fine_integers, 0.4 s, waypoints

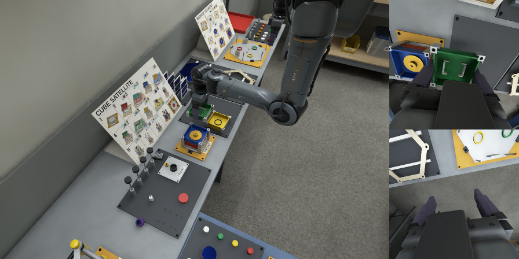R 170 -440 215, 0 0 -100, 0 -100 0, 94. L 348 156 104, 0 -1 -100, 0 -100 1, 87. Base. Camera 47 858 862, 28 -59 -76, -90 -43 0
17020,-44035,21528,-31398,-16,-10,9400,34808,15629,10447,31356,-3,18,8745,0,0,0

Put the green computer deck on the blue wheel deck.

17026,-44033,21524,-31406,-17,-14,9400,32412,24510,10746,31399,10,3,7753,0,-2,1
